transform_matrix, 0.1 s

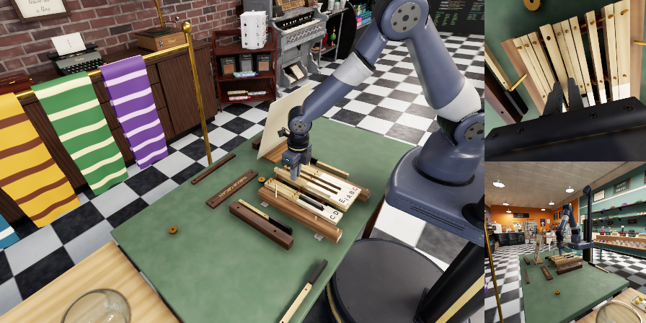R 436 246 99, 0 0 -100, -1 -100 0, 12. Base. Camera 85 858 712, 56 -56 -61, -74 -67 -6
matrix: 1.000 -0.009 0.000 0.436 -0.009 -1.000 -0.003 0.246 0.000 0.003 -1.000 0.099; gripper: 0.012
base: 0.000 0.000 0.000

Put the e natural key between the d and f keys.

matrix: 1.000 -0.008 -0.001 0.435 -0.008 -1.000 -0.003 0.247 -0.001 0.003 -1.000 0.098; gripper: 0.000
